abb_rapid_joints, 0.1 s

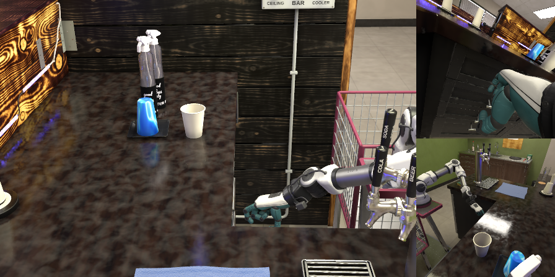R joints 6 73 -66 128 -33 -26 117, 484 -617 30, 7 -24 -97, -33 -92 21, 30, tips 15 16 107, 16 78 108, 6 43 74, -10 40 65. Camera 1814 -665 1006, -89 -7 -45, -6 100 -3
MoveAbsJ [6.0,73.1,-66.1,127.7,-32.6,-26.4,117.1], vmax, fine, tool0;
g_MoveTo 29.7;
Set_thumb [15.4,15.9,107.2];
Set_index [16.0,78.1,107.5];
Set_middle [6.3,43.1,73.7];
Set_ring [-9.7,39.9,65.5];

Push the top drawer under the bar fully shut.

MoveAbsJ [3.6,70.8,-67.0,130.7,-33.2,-26.0,116.4], vmax, fine, tool0;
g_MoveTo 29.4;
Set_thumb [15.2,15.6,106.9];
Set_index [16.1,77.8,108.0];
Set_middle [6.3,43.2,73.8];
Set_ring [-9.7,39.9,65.6];
